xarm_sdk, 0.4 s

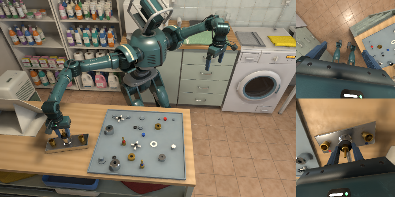R 169 -741 955, 0 0 -100, -55 -84 0, 38. L 494 87 1191, 0 0 -100, 0 -100 0, 110. Base. Camera 995 -834 1837, -56 48 -68, 66 75 -2
right.set_servo_cartesian([168.7, -740.7, 955.1, -179.8, 0.2, -33.3])
right.set_gripper_position(292)
left.set_servo_cartesian([494.3, 86.8, 1191.4, 180.0, 0.0, 0.0])
left.set_gripper_position(850)
base.move(0.0, 0.0, 0.0)

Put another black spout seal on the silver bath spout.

right.set_servo_cartesian([168.6, -740.7, 954.3, -179.8, 0.2, -33.3])
right.set_gripper_position(416)
left.set_servo_cartesian([494.2, 86.3, 1191.5, 180.0, 0.0, 0.0])
base.move(0.1, 0.1, 0.0)
